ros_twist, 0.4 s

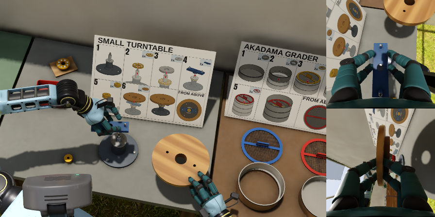R 482 -186 125, 44 89 11, 4 10 -99, 5, tips 18 -11 131, 19 10 130, -19 10 130, -19 -11 131. L 498 137 161, 31 -55 -77, -87 -50 0, 25, tips 19 20 131, 19 -21 131, -19 -23 132, -19 23 132. Base. Camera -275 -353 1717, 50 21 -84, 49 -87 8

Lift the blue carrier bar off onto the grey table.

right_twist: {linear: {x: 0.000, y: 0.000, z: 0.000}, angular: {x: 0.00, y: 0.00, z: 0.00}}
right_gripper: {position: 0.000}
right_thumb: {thumb_x: 0.000, thumb_y: 0.000, thumb_z: 0.000}
right_index: {index_x: 0.000, index_y: 0.000, index_z: 0.000}
right_middle: {middle_x: 0.000, middle_y: 0.000, middle_z: 0.000}
right_ring: {ring_x: 0.000, ring_y: 0.000, ring_z: 0.000}
left_twist: {linear: {x: -0.012, y: 0.135, z: -0.016}, angular: {x: 0.00, y: 0.00, z: 0.69}}
left_gripper: {position: 0.025}
left_thumb: {thumb_x: 0.000, thumb_y: 0.000, thumb_z: 0.000}
left_index: {index_x: 0.000, index_y: 0.000, index_z: 0.000}
left_middle: {middle_x: 0.000, middle_y: 0.005, middle_z: -0.004}
left_ring: {ring_x: 0.000, ring_y: -0.003, ring_z: -0.002}
cmd_vel: {linear: {x: 0.000, y: 0.000}, angular: {z: 0.000}}
